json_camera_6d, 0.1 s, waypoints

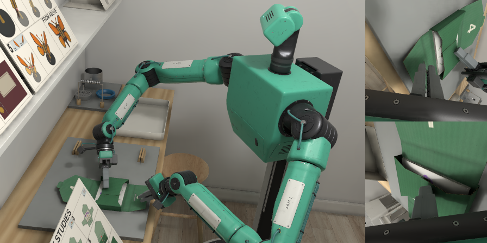R -288 239 1583, 8 96 -27, -23 28 93, 0. L -142 273 1508, -69 36 63, -51 -86 -7, 4. Base. Camera 1840, 10 -87 -48
{"right": {"position": [-0.288, 0.239, 1.583], "rotation": [-0.970, 0.011, -0.242, -0.230, 0.278, 0.933], "gripper": 0.000}, "left": {"position": [-0.142, 0.273, 1.508], "rotation": [-0.514, 0.362, -0.778, -0.505, -0.860, -0.067], "gripper": 0.004}, "base": [0.000, 0.000, 0.000]}

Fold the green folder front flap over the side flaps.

{"right": {"position": [-0.289, 0.242, 1.585], "rotation": [-0.972, 0.009, -0.233, -0.222, 0.268, 0.937], "gripper": 0.000}, "left": {"position": [-0.120, 0.293, 1.514], "rotation": [-0.509, 0.365, -0.779, -0.508, -0.858, -0.071], "gripper": 0.031}, "base": [0.000, 0.000, 0.000]}
